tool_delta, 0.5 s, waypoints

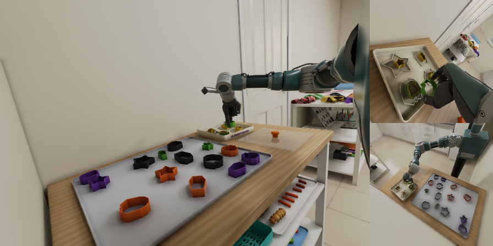R 202 208 871, -1 100 0, 46 1 89, 27, tips 15 17 124, 15 74 125, 6 45 62, -10 42 56, -22 42 51. Base. Camera 1147, -3 21 98, 99 12 0

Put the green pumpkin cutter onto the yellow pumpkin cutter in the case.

R477574500500501527485t500512498i501488498m500500500r500500500l501499500 B500500500
